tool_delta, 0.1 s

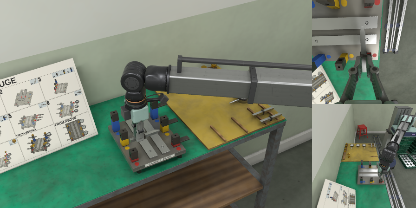R -78 797 891, 0 100 0, 44 0 -90, 9. Base. Camera 926, -2 60 80, 100 3 0

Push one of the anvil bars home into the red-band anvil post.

R413509502499500501491 B500500500
